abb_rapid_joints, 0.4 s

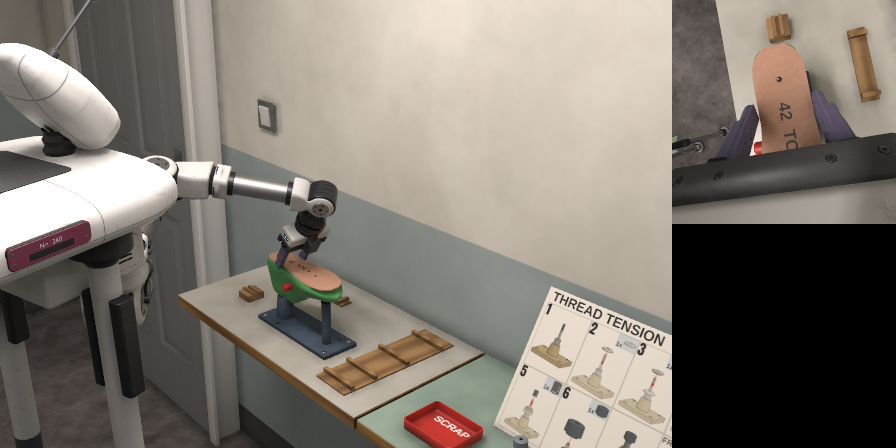R joints -38 109 98 98 97 102 -131, 787 22 180, 14 53 -84, 96 -27 -1, 61. Torso joints 667. Base. Camera -613 -1112 991, 75 54 -37, 58 -82 -1
MoveAbsJ [-38.0,109.2,98.4,97.5,96.5,101.9,-130.6], vmax, fine, tool0;
g_MoveTo 61.1;
Set_torso [667.1];
Set_base [0.0,0.0,0.0];

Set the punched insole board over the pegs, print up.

MoveAbsJ [-37.9,109.0,98.6,97.6,96.7,101.8,-130.7], vmax, fine, tool0;
g_MoveTo 84.1;
Set_base [0.1,0.0,0.0];
